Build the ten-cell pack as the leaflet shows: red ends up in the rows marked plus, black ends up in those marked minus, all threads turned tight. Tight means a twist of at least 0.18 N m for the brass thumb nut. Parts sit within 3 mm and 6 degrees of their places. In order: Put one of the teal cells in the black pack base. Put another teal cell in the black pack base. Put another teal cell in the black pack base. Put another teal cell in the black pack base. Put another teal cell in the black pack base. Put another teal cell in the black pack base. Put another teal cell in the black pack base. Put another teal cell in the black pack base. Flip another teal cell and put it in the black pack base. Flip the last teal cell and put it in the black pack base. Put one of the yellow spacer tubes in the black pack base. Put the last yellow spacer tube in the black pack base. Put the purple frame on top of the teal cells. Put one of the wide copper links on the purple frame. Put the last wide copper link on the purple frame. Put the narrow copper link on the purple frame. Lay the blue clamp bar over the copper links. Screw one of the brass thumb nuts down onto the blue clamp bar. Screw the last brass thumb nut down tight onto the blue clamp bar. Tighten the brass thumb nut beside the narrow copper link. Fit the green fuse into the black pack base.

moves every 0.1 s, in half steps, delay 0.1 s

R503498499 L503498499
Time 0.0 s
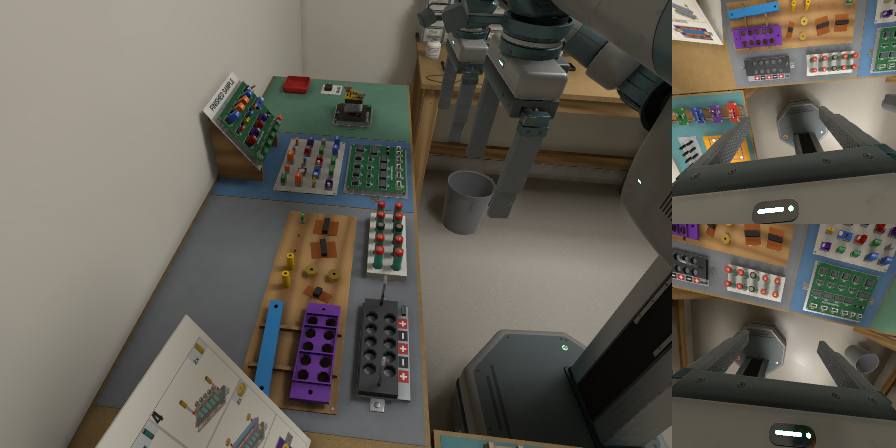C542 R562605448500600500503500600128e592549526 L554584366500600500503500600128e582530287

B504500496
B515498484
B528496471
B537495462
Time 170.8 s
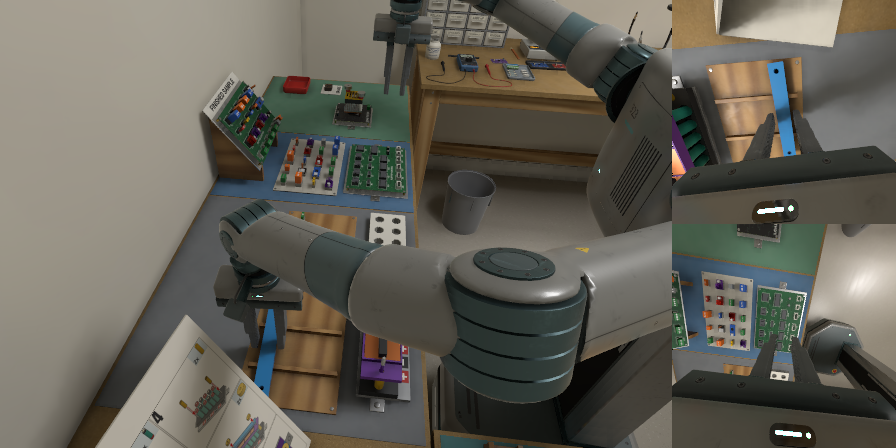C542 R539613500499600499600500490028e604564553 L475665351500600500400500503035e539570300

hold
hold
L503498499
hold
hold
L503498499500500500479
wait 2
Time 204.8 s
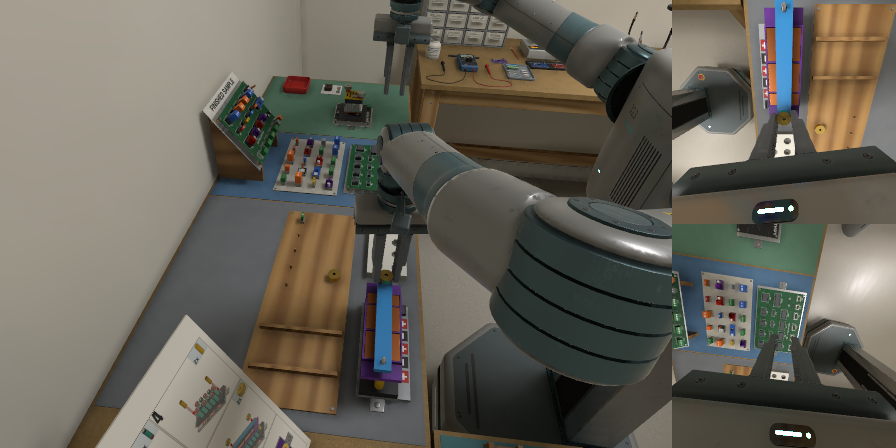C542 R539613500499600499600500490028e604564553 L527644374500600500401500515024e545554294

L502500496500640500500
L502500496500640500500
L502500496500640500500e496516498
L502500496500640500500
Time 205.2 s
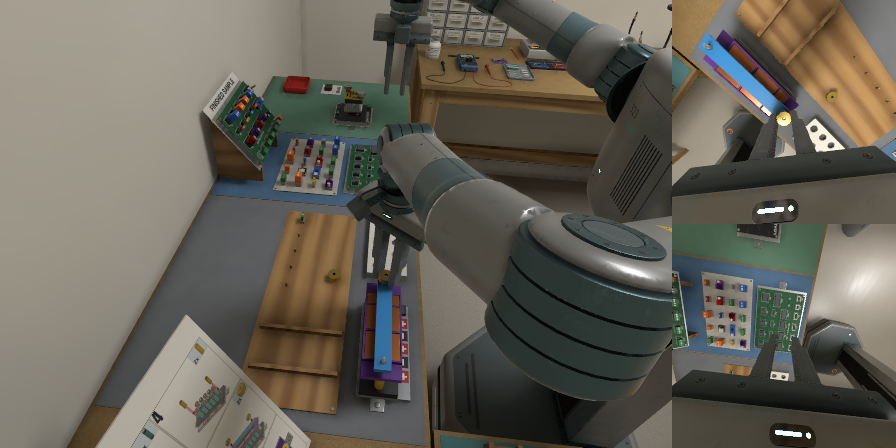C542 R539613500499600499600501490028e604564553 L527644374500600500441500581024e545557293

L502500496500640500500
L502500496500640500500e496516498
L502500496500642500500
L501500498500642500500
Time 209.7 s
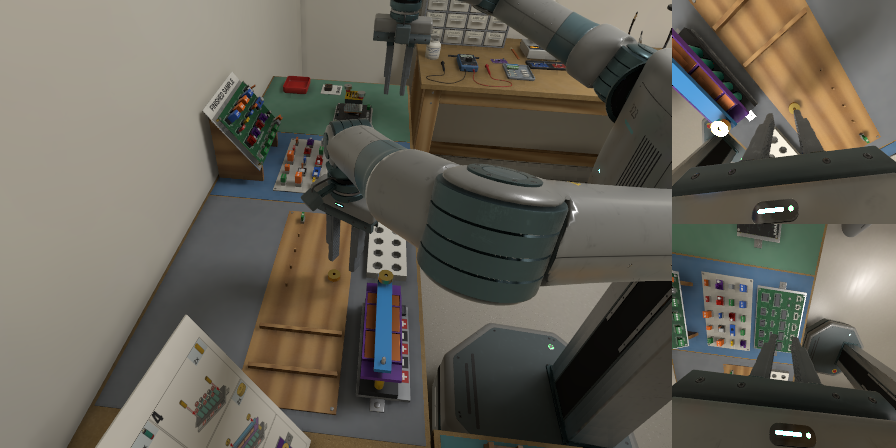C542 R539613500499600499600501490028e604564553 L507654391501600500411501545037e535559316

L483544516501436503500
L490546510501458503500
L496534503502478501500
hold
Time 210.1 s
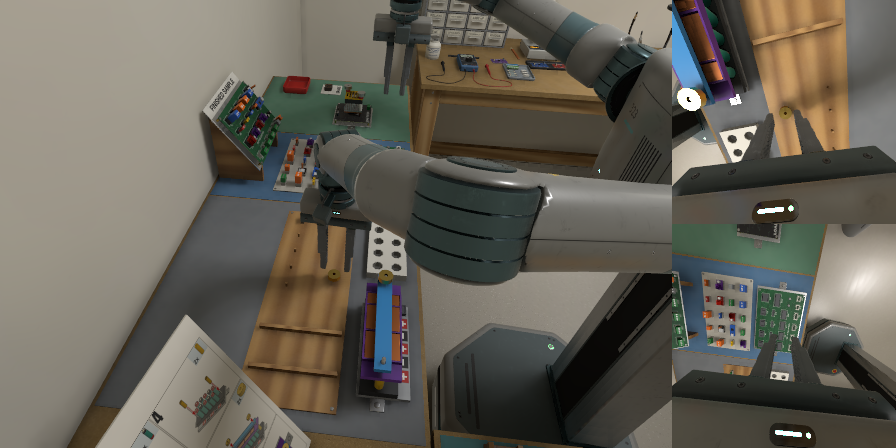C542 R539613500499600499600500490028e604564553 L504660394500600500401500513037e533561320

hold
hold
hold
L501498498
hold
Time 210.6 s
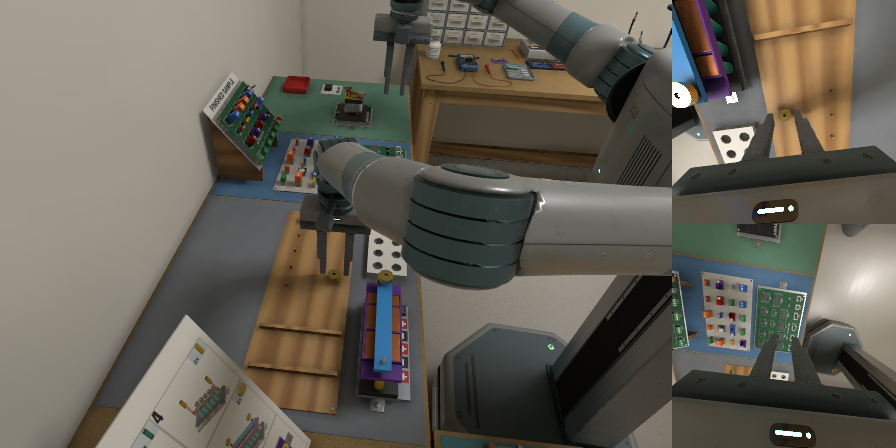C542 R539613500499600499600500490028e604564553 L504662394500600500400500509037e533563320

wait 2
L501508498
L499518497
L499526497
L499528497
L501520498
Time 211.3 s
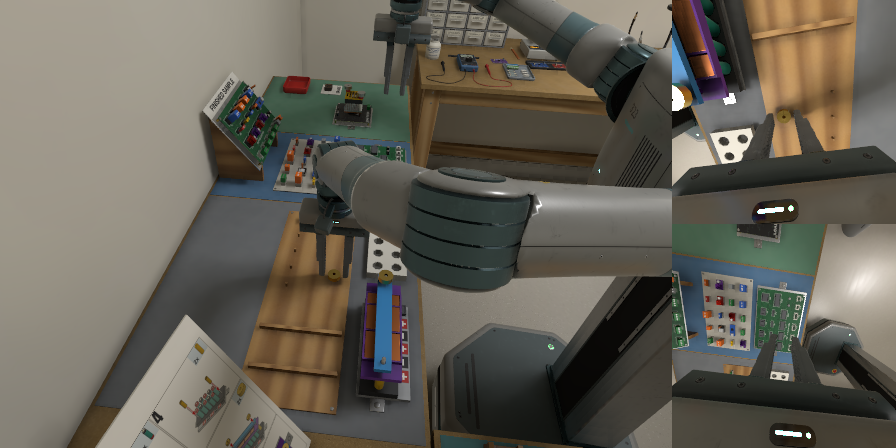C542 R539613500499600499600500490028e604564553 L504665394500600500400500509037e533565320

hold
hold
hold
L503498499500500500477
hold
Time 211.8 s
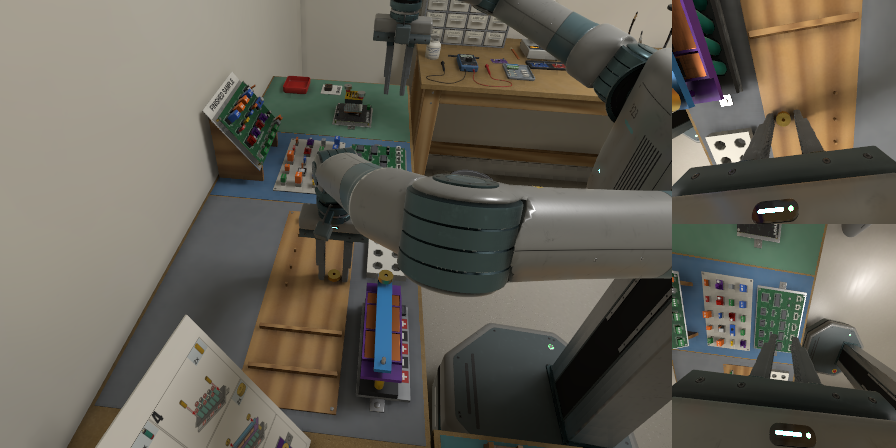C542 R539613500499600499600500490028e604564553 L504667394500600500400500510037e532566321

hold
hold
hold
hold
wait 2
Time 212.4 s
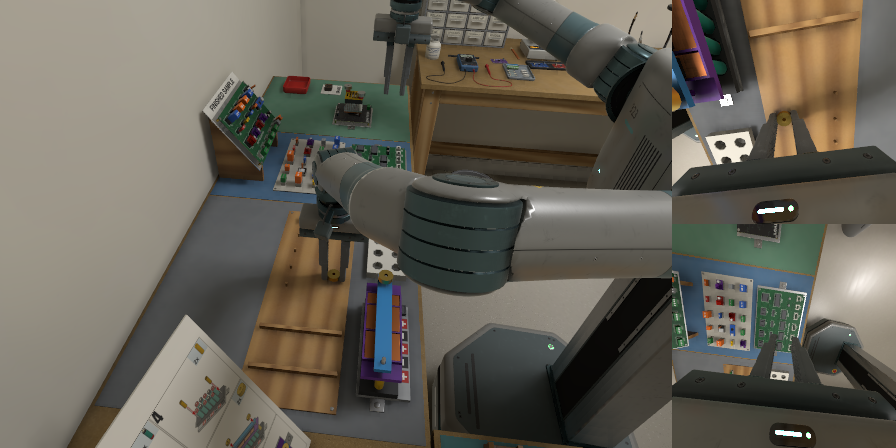C542 R539613500499600499600500490028e604564553 L504667394500600500400500509026e532566321

L502496496
L502482496
L502462496
L504436488
L509418475
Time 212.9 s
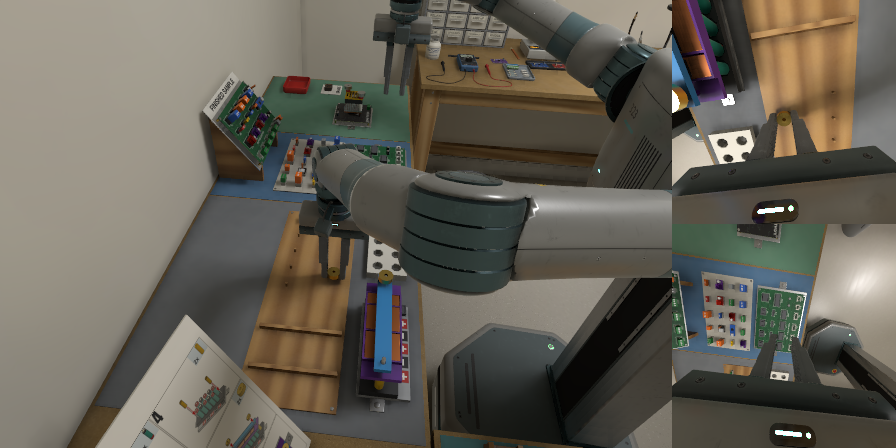C542 R539613500499600499600500490028e604564553 L504663394500600500400500509026e533564320

L517412448e526446448
L526414418e536448421
L535428394e545456399
L540440380
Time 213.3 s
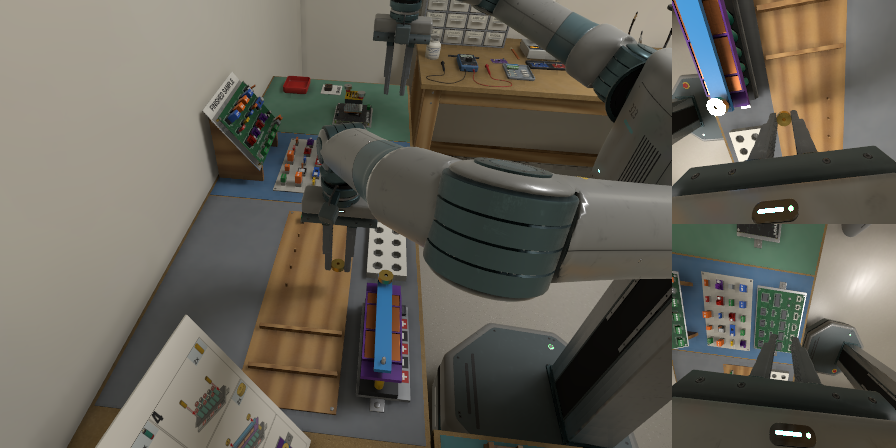C542 R539613500499600499600500490028e604564553 L507649383500600500400500510026e539555308

L542448372
L542452372
L542452372
L543454373e575494390
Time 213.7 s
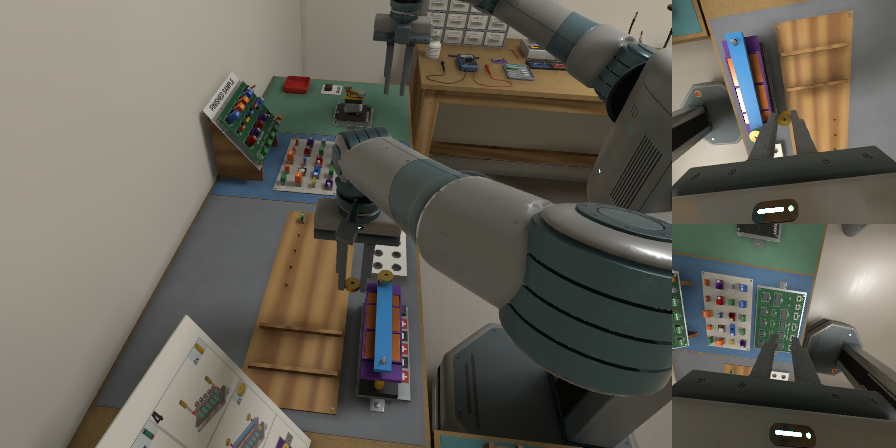C542 R539613500499600499600500490028e604564553 L513642365500600501400500510026e546552293

L544454372e582496394
L543458373
L540476380
L534500395
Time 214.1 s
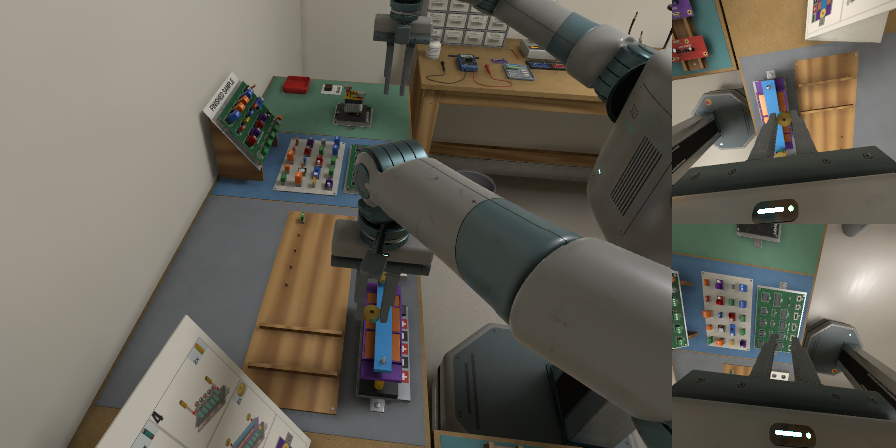C542 R539613500499600499600500490028e604564553 L520635342500600501400500509026e564553270

L524522426
L516536458
L507530483
L503516495
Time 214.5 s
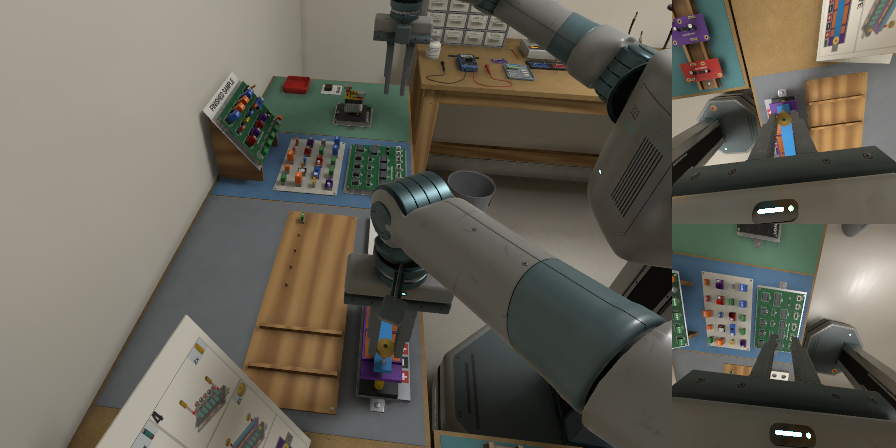C542 R539613500499600500600501490028e604564553 L523639333500600500400500510026e569557263

hold
hold
L503498499
hold
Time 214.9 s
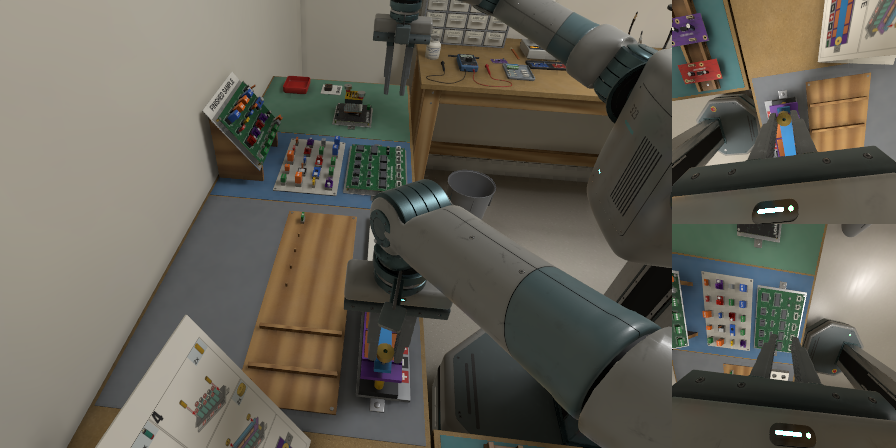C542 R539613500499600500600500490028e604564553 L523640333500600500400500509026e569558263

hold
L504498502
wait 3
L502502501499500502500
L500506500
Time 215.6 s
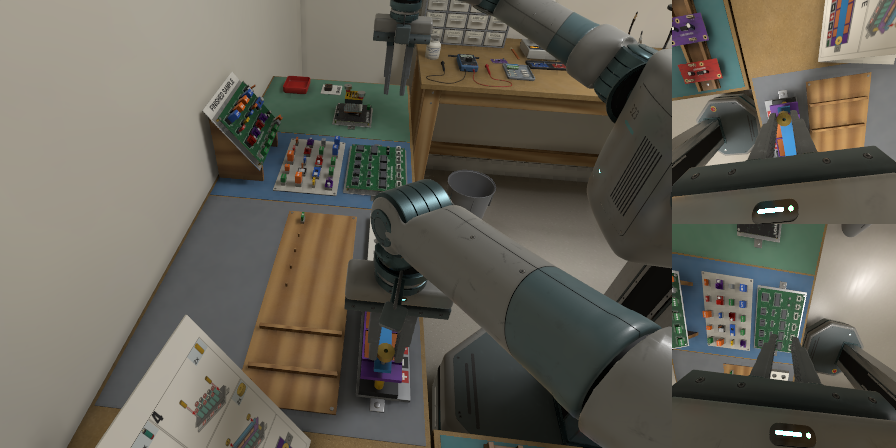C542 R539613500499600500600500490028e604564553 L523640333500600500400500509026e569558263

L503510499
L503512499
hold
hold
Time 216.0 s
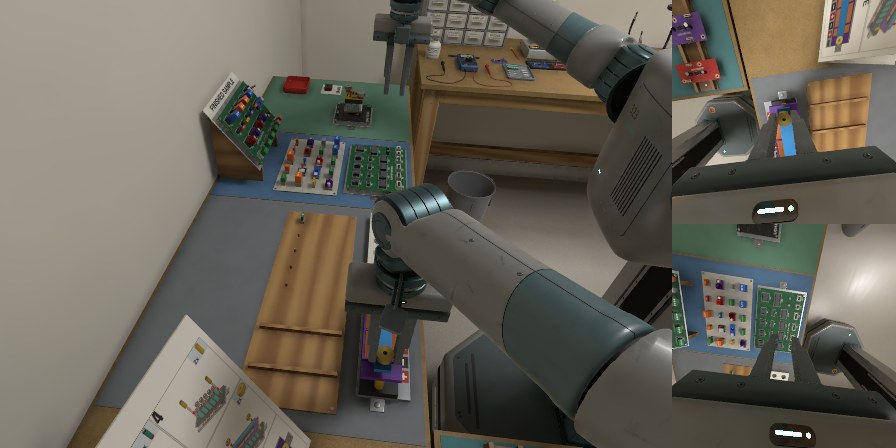C542 R539613500499600500600500490028e604564553 L523642333500600500400500509026e569559263

L502500501
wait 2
L502502501
L503504499
L503506499e494496506
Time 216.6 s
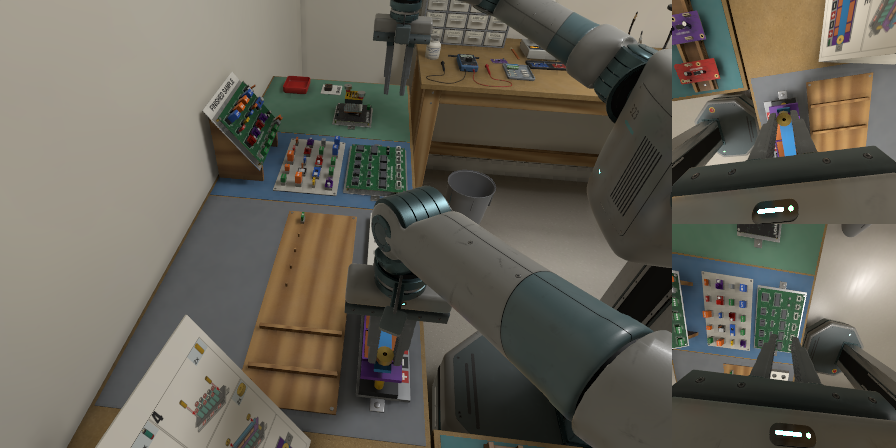C542 R539613500499600500600500490028e604564553 L523642333500600500400500509026e569559263

L503506499500508500500
L503504499500544500500
L502502501500584500500
L503500499500616500500e496504503
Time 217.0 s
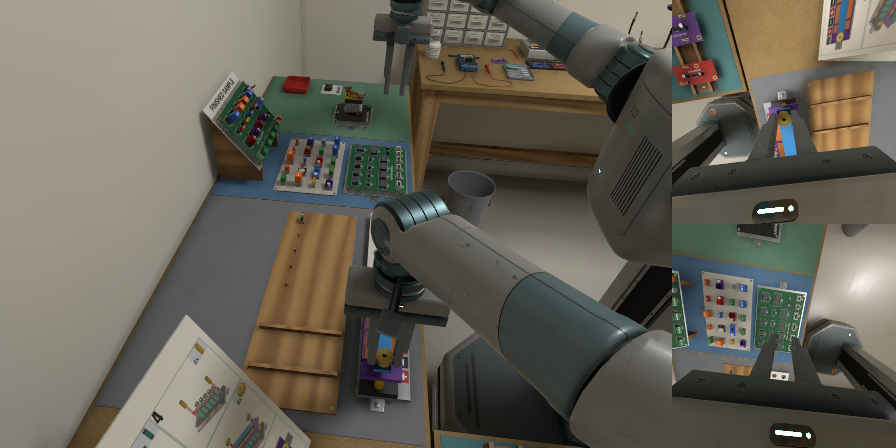C542 R539613500499600500600500490028e604564553 L523644333500600500401500515026e569559263

L502500501500632500500
L502500501500636500500
L502500501500638500500
L502500501500638500500e495510502
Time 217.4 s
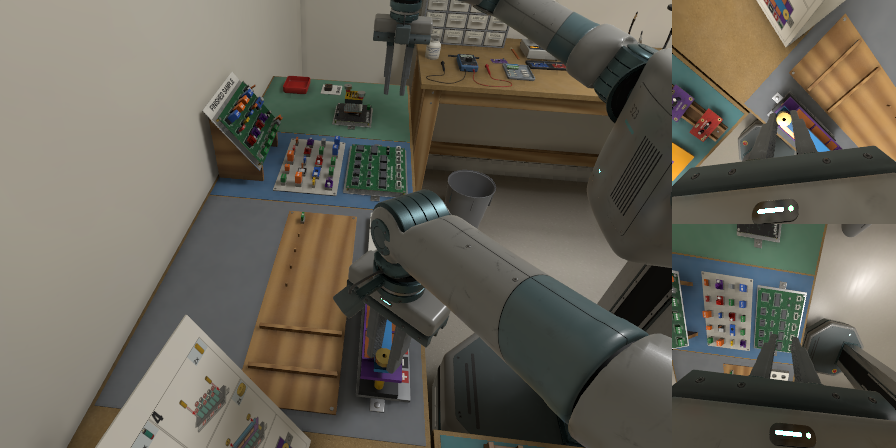C542 R539613500499600500600500490028e604564553 L523644333500600500440500580026e569561263

L502500501500638500500
L502502501500638500500e497502501
L503502499500638500500
L503502499500638500500
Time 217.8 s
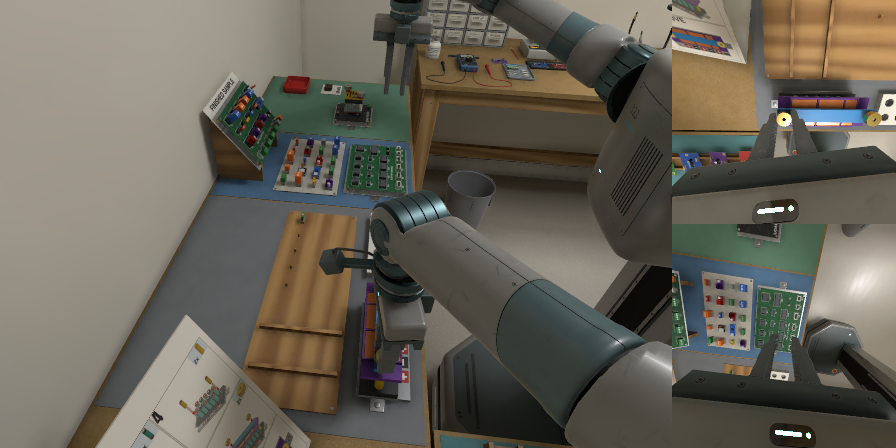C542 R539613500499600500600501490028e604564553 L523644333500600500503500600026e568561262

L503502499500632500500e494510503
L503502499500596500500
L503502499500554500500
hold
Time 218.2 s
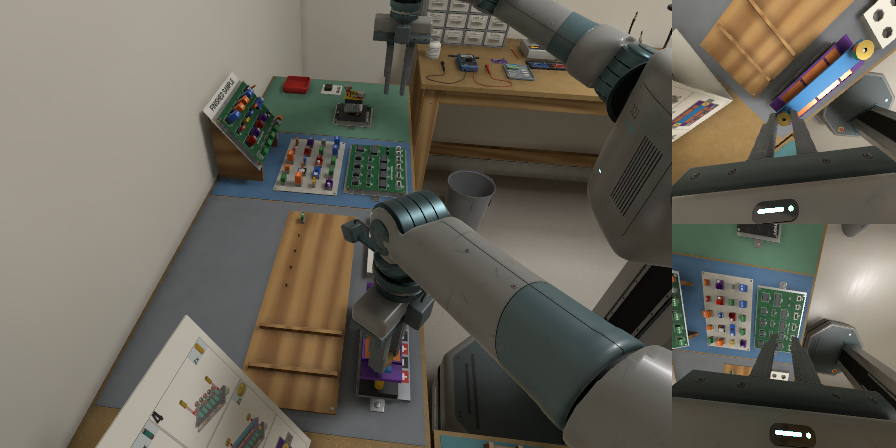C542 R539613500499600500600501490028e604564553 L523644333500600500571500570026e568563262

hold
hold
hold
L503502499500456500510
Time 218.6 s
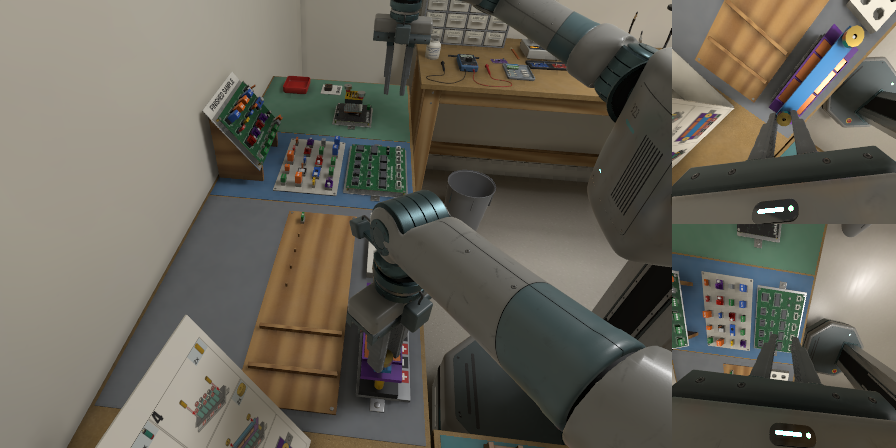C542 R539613500499600500600500490028e604564553 L523644333500600500575500566026e568563262

L503502499500412500507e498492504
L503502499500376500500
L502498501500364500500
L502496501500360500500e498490504
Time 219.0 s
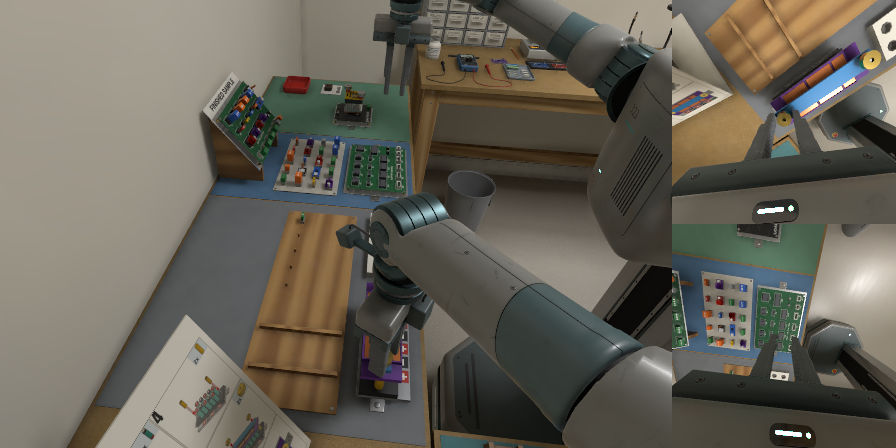C542 R539613500500600500600500490028e604564553 L523644333500600500546500589033e568562262

L502496501500360500500
L500498500500360500500
L500498500500360500500e498490504
L500498500500360500500
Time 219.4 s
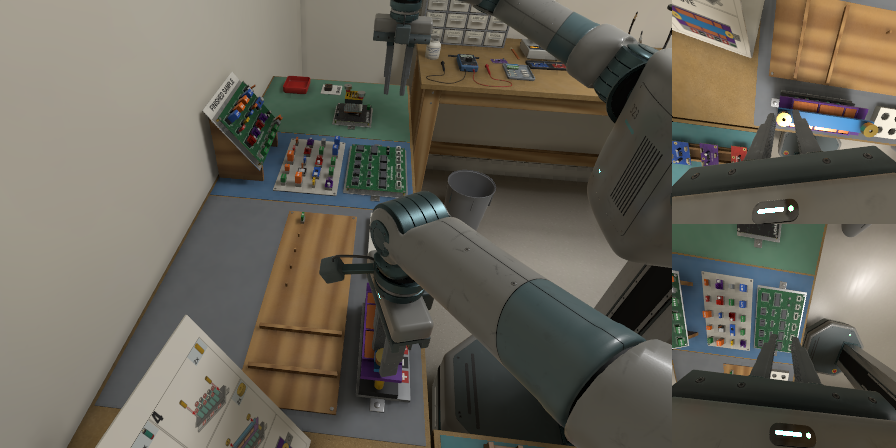C542 R539613500499600500600500490028e604564553 L523644333500600500461500592033e568561263

L503498499500360500500
L503498499500360500500e498490504
L503498499500360500500
L502498501500360500500
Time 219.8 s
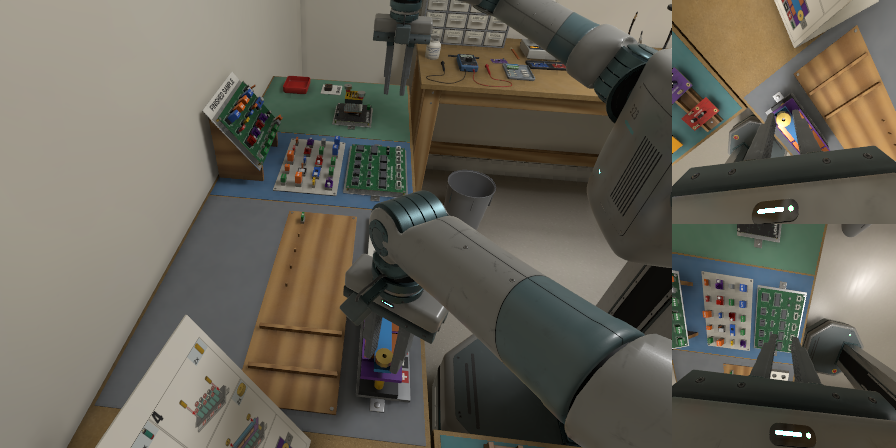C542 R539613500499600500600500490028e604564553 L523644333500600500408500538033e568559263

L502498501499360502500e498488504
L503498499499360502500
L503498499499360502500
L503498499500360500500
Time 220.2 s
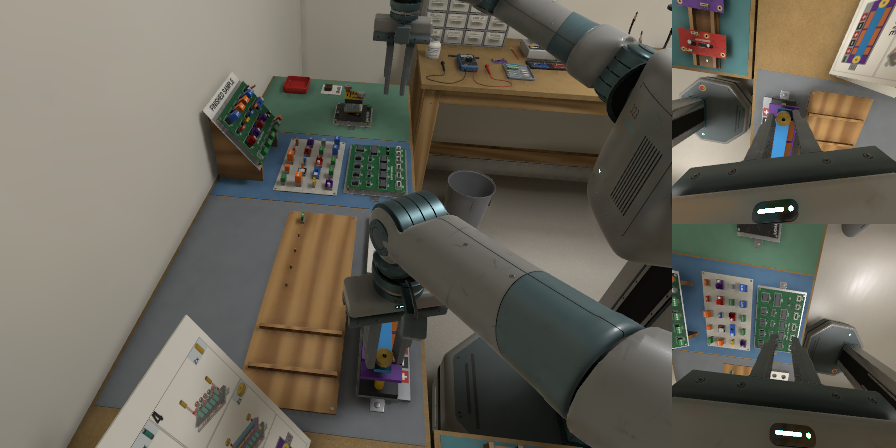C542 R539613500499600500600500490028e604564553 L523644333500600499408500462033e568558264

L502498501500360500500e496512500
L502498501500360500500
L503498499500360500500
L503498499500360500500e499494502
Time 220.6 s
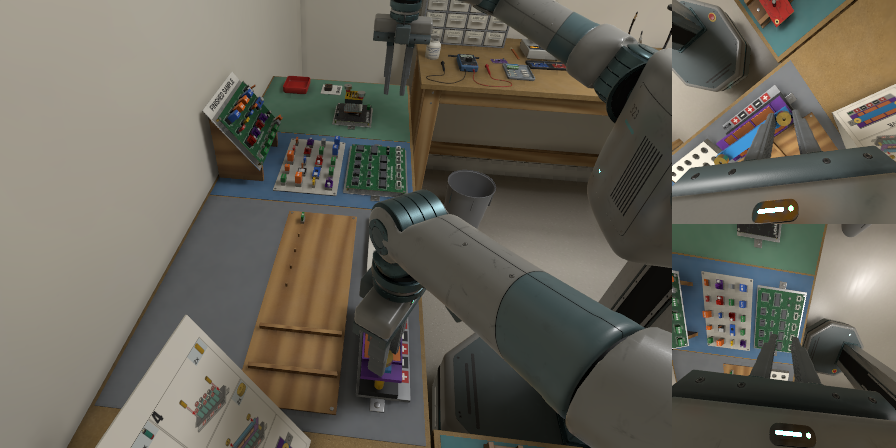C542 R539613500499600500600500490028e604564553 L523644333500600499453500412033e568559264

L503498499500360500500
L502498501500360500500
L502498501500358500500e497490505
L502498501499358502500
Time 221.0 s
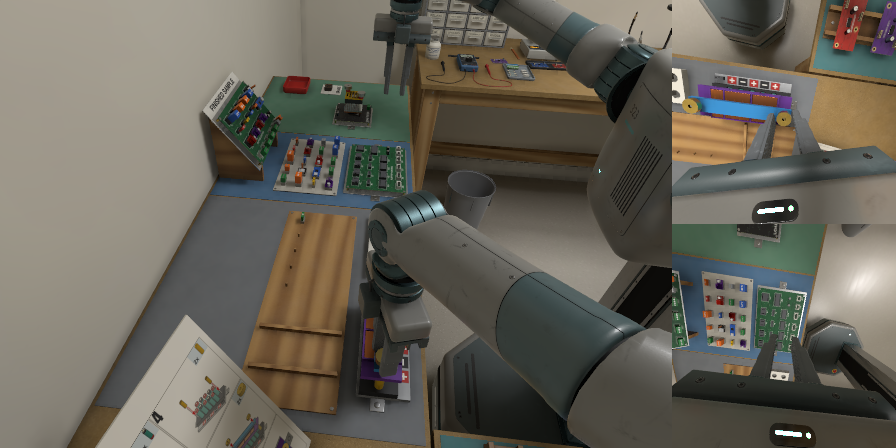C542 R539613500499600500600501490028e604564553 L523644333501600500529500404033e568558264

L502498501499366502500e498504499
L503498499500404500500
L503500499500446500500
hold
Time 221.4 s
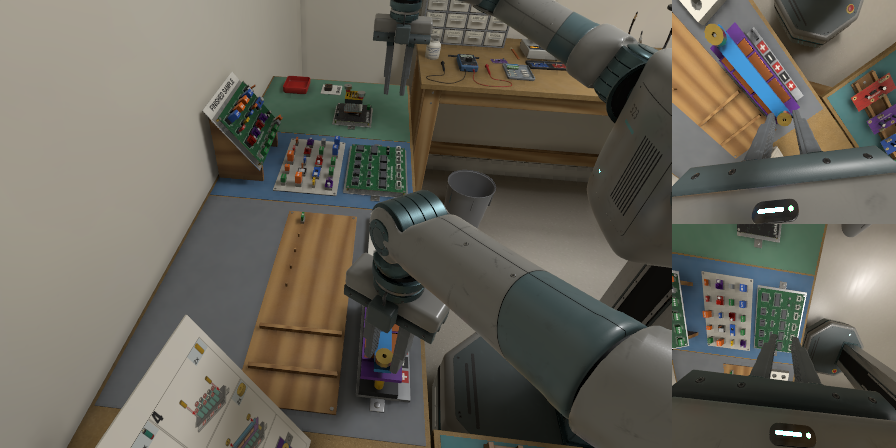C542 R539613500499600500600500490028e604564553 L523644333500600500585500448033e568558263

hold
hold
hold
L503498499500544500481
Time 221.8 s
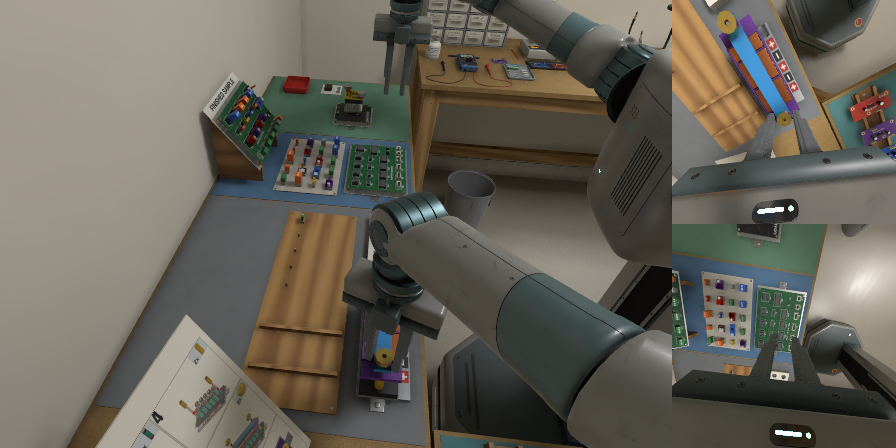C542 R539613500499600500600500490028e604564553 L523644333500600500590500456033e568559263

L503498499500588500500
L500498500500622500500
L500498500500636500500
L500498500500640500500e495510502
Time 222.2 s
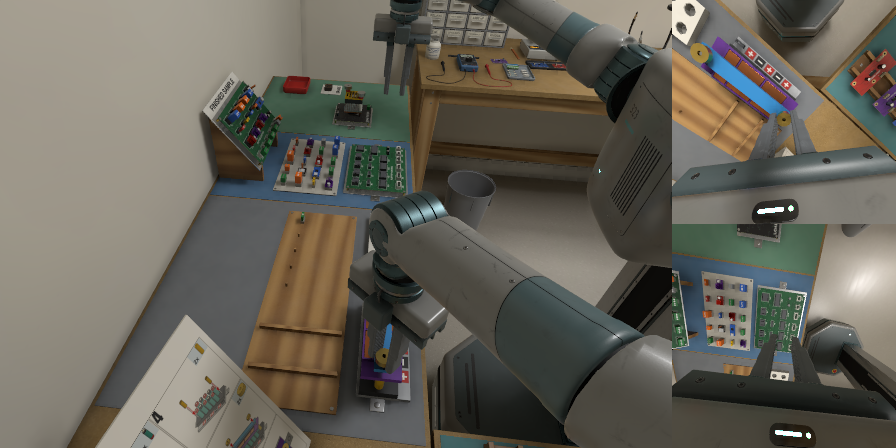C542 R539613500499600500600500490028e604564553 L523644333500600500553500415024e568561263

L500498500500640500500
L500498500500640500500e497502501
L500498500500640500500
L500498500500640500500
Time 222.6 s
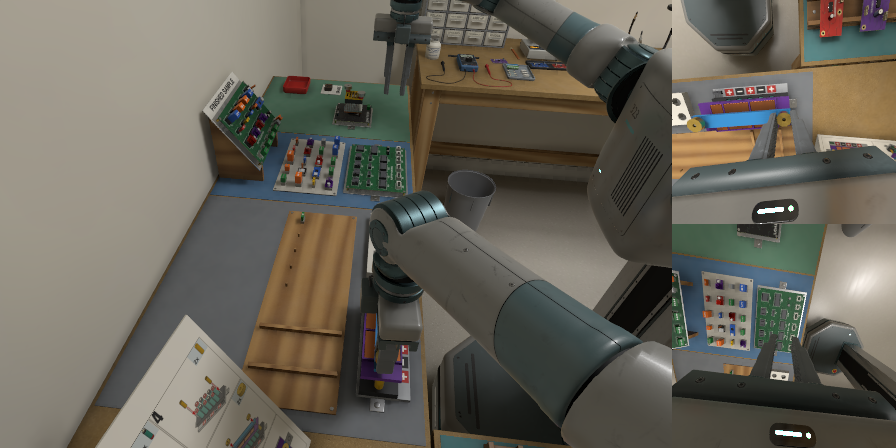C542 R539613500499600500600501490028e604564553 L523644333500600500488500401024e568562263

L500498500500642500500e498504499
L500498500500642500500
L500498500500642500500
L500498500500640500500e497506501
